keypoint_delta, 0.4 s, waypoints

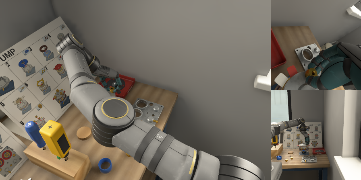R -106 531 566, -1 100 1, 100 1 -3, 11, tips 11 29 104, 20 51 105, 4 53 106. Base. Camera 638, -2 69 72, 100 3 0

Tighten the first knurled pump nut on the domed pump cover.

R501500501513500498491500493t505514495i498492498m500489495 B500500500
